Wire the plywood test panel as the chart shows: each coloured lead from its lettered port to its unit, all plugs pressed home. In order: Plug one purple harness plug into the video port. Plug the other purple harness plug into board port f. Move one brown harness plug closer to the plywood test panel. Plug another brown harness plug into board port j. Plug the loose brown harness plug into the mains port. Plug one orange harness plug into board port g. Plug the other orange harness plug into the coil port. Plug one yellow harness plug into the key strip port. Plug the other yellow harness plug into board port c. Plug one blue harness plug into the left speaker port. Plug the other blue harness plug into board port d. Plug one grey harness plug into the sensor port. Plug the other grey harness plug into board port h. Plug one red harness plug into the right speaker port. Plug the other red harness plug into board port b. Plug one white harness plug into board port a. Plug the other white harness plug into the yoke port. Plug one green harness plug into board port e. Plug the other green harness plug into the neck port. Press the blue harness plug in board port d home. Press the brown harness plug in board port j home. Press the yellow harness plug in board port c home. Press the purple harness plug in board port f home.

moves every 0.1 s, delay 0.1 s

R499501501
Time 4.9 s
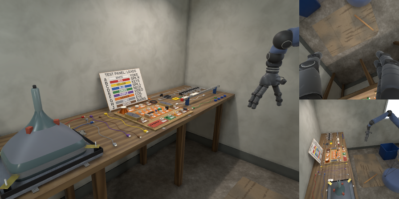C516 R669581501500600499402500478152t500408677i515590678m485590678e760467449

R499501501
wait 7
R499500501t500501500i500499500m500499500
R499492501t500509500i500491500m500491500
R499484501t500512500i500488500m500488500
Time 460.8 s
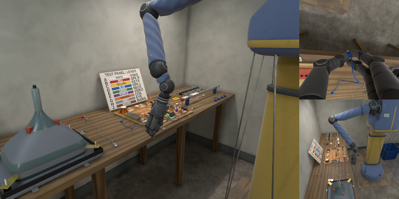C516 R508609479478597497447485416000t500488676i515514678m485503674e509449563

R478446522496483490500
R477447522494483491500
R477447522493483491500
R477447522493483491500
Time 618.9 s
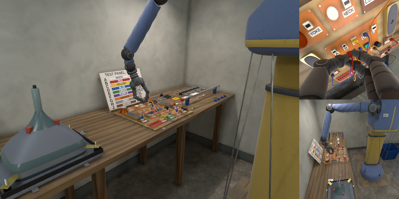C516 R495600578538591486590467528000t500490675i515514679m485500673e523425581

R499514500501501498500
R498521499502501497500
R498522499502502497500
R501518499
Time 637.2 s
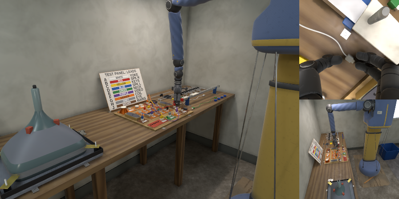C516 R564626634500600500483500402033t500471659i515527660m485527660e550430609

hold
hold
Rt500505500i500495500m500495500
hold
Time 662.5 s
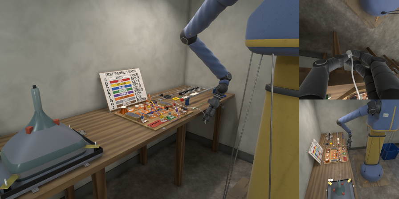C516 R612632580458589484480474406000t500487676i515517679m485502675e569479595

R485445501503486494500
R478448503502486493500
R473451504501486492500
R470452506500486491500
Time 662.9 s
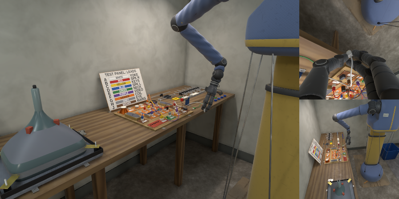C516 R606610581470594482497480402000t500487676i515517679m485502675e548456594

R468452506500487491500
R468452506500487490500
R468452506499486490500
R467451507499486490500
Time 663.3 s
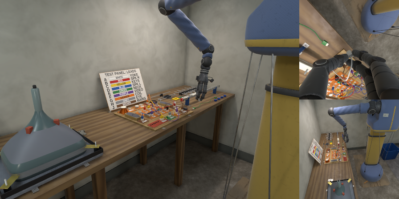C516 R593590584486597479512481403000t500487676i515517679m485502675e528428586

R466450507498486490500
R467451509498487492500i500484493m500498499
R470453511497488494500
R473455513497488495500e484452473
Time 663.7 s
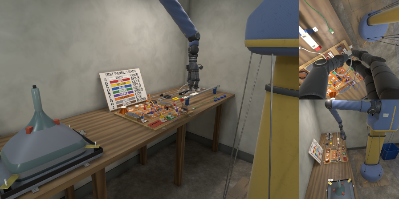C516 R580570587501597476528476407000t500487676i515516678m485502674e514403572

R474454517496488498500
R473453519495488500500
R475452522495489501500
R475452522495489502500
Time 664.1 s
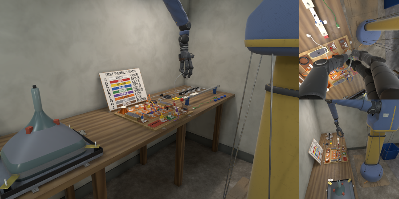C516 R569550594508595471543471414000t500487676i515516678m485501674e509387562

R475452522495489503500
R476453522495489503500
R476452522494489503500
R476452523494489503500e503488497
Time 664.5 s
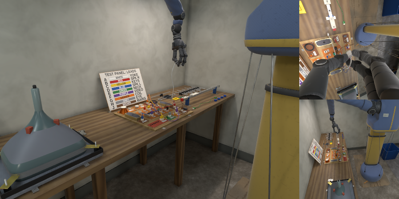C516 R558530603510594467556467424000t500487676i515516678m485501674e507378556

R476452523495490504500e505488499
R476454522495490504500e508489503
R479459519495491503500e510491507
R483466515495493503500e512492510
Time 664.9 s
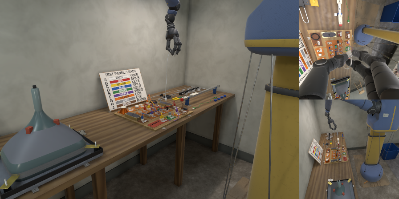C516 R548510612512592462569465436000t500487676i515516678m485501674e509372553

R488477511496495503500e516488512
R493486507498497502500e518486512
R498493503e514491510
hold
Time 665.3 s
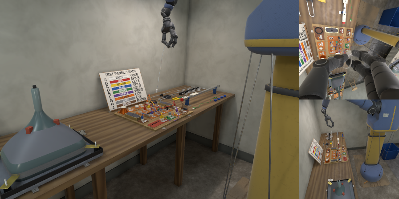C516 R543501617512591459574465442000t500487676i515516678m485501674e514365555

hold
hold
hold
hold
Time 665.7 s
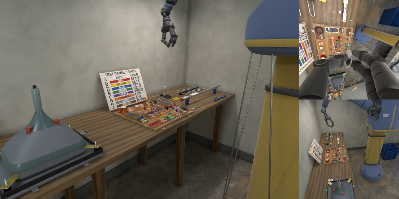C516 R543501617512591459573465442000t500487676i515516678m485501674e514365556

hold
R503500499
hold
hold
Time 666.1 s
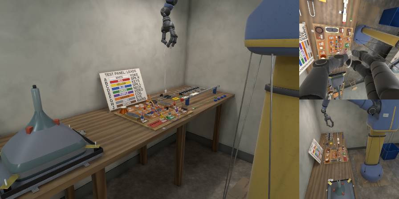C516 R543501617512591459573465442000t500487676i515516678m485501674e514365555

hold
Rt500509497
hold
Rt500510496i500484493m500498499
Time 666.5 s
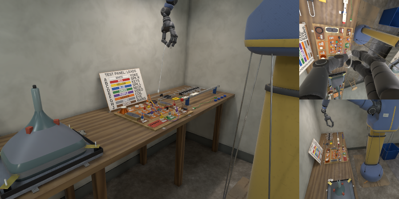C516 R543501617512591459573465442000t500486676i515516678m485501674e514365555

R504501496499499500500t500519491i500478490m500492496e506499506
R508501491498498500500t500523488i500475488m500489494e511492507
R516501483496497501500t500523488i500474488m500489495e510493506
R524501475494496501500
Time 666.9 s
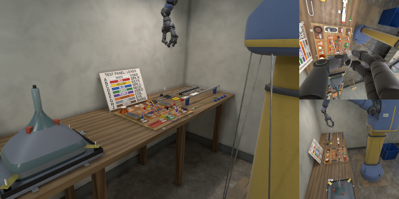C516 R545501615512590458574464444000t500487676i515516678m485498673e516362556

R532502466492494501500t500525487i500477491
R537502461491493501500i500477490
R539503457490493501500
R540503457489493501500e493516504
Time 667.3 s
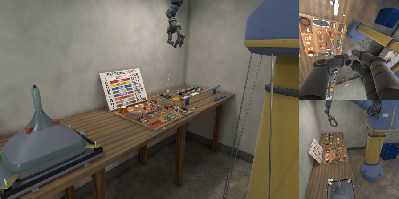C516 R558501600514585449580460455000t500488675i515517679m485498673e514364555

R541503457489493501500
R542503457489493501500
R541504456488493502500
R541504456488493502500
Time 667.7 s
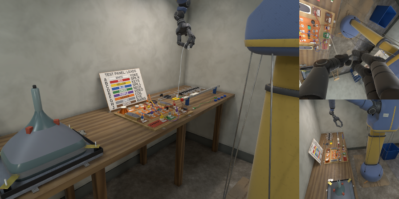C516 R574502582518577439584456469000t500488675i515517679m485498673e511371556

R539505457489493502500
R536507458490493503500
R528514460491494503500e495522507
R519524463494494503500
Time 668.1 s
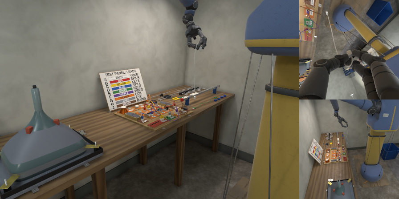C516 R589504564520568430589457484000t500488675i515517679m485498673e509379558

R506534467497494504500
R496543470500495505500
R489548471501495506500
R487550472502495506500
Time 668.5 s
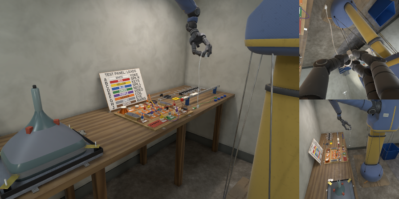C516 R590520550521567428592462491000t500488675i515517679m485498673e508385560

R487551472503495506500
R486551473504495506500
R484548473504494506500
R482546472505494506500
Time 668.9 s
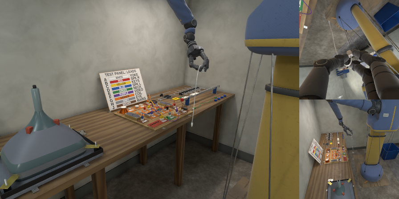C516 R584541539520570432595470498000t500488675i515517679m485498673e510391564

R477540470506494505500
R471535469507493505500e495497494
R464528468509492504500
R459523467510491504500
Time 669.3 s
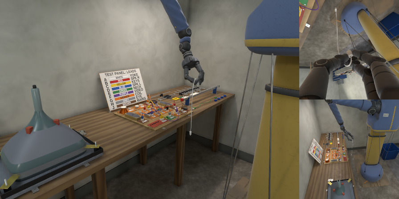C516 R573558527521576439597477505000t500488675i515517679m485498673e509391564

R456520466510491504500
R456520467510491503500
R456520472510491503500e493495489
R456519480510491502500
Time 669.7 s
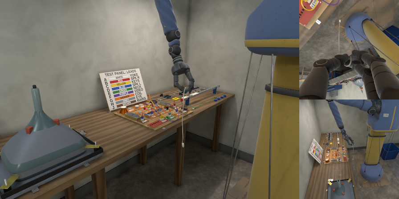C516 R555567514525584452597480514000t500488675i515517679m485498673e507387559

R458517494509492501500
R459516508508493501500
R461515522508494500500
R462513533508494499500e493502492
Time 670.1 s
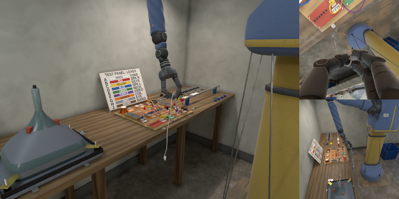C516 R537574514528590466595479523000t500488675i515517679m485498673e505388557

R462512539507495499500e492503491
R462513540507495498500
R462514539507495498500
R463514539506495499500
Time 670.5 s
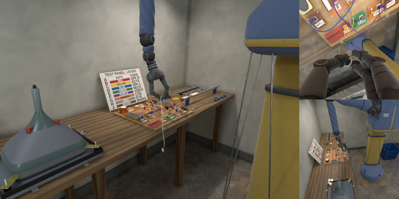C516 R520580530533591477592473528000t500488675i515517679m485498673e502390555

R466515539505496499500e495517500
R467517538504498500500e496520502
R469519537503499500500
R471520535
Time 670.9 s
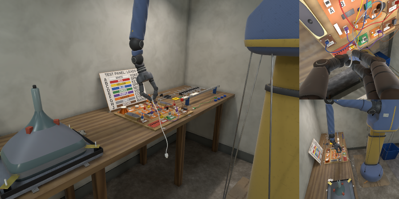C516 R507585545536592483591470530000t500488675i515517679m485498673e500396555

R473521535
R473521535
R475519532e515534524
R478516527e522538531
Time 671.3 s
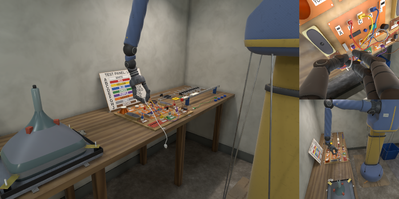C516 R493595561536592484590470530000t500488675i515517679m485498673e504411563

R484512520e520533526
R490507514e512523515
R496504506
hold
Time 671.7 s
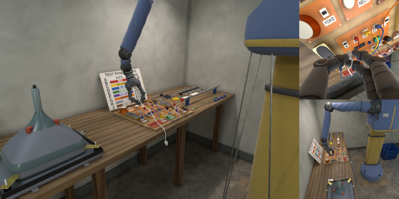C516 R487600569536592484591470530000t500488675i515517679m485498673e509419570

hold
hold
hold
hold
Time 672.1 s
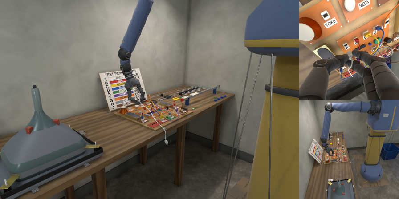C516 R487600569536592485591470530000t500488675i515517679m485498673e509419570

hold
R503498500
hold
hold
